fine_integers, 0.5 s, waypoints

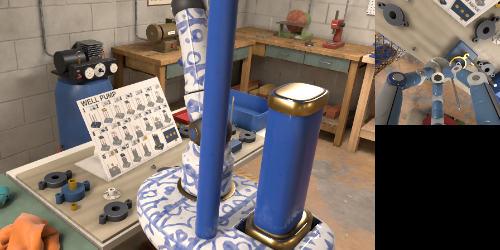R 362 -354 281, -1 1 -100, 15 -99 -1, 20, tips 0 -17 146, 16 9 147, -16 9 147. Base. Camera -469 722 737, 59 -70 -40, -75 -66 4
36238,-35355,28056,-31242,-2353,105,2006,0,-1736,14645,1623,914,14653,-1558,921,14655,0,0,0

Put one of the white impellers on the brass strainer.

34648,-47961,29049,-31431,94,135,553,0,-1420,14528,1187,726,14436,-1158,520,14455,0,0,0
